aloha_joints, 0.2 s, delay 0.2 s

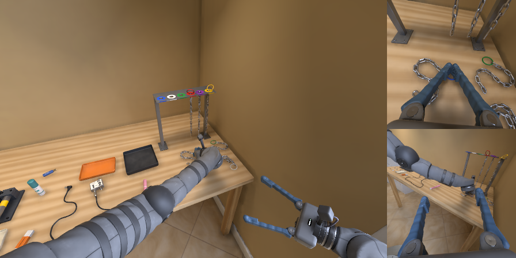R joints -11 38 -4 126 112 -51 116, 430 -121 219, 45 88 -13, 86 -39 33, 124. L joints 49 -9 -35 32 129 63 60, 806 132 31, 73 38 -56, 46 -89 0, 0. Camera 106 17 702, 79 16 -59, 20 -98 0
[0.862, -0.151, -0.613, 0.563, 2.254, 1.106, 1.043, 0.00, -0.195, 0.657, -0.075, 2.208, 1.954, -0.890, 2.024, 1.00]

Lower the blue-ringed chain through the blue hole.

[0.861, -0.174, -0.618, 0.499, 2.227, 1.060, 1.113, 0.00, -0.194, 0.657, -0.075, 2.206, 1.955, -0.890, 2.023, 1.00]
